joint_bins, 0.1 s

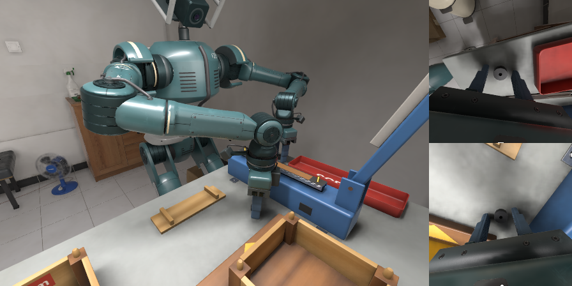R joints 84 30 -98 90 -95 79 -155, 484 -120 797, -1 -1 -100, -59 81 0, 46. L joints 70 48 -87 120 -108 87 134, 370 172 795, 0 1 -100, 88 -47 0, 47. Torso joints 326. Base. Camera 714 -455 1149, -69 60 -40, 66 75 -2

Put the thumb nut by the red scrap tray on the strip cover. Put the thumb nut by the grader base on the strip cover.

128 128 128 128 128 128 128 30 128 128 128 128 128 128 128 31 128 128 128 128
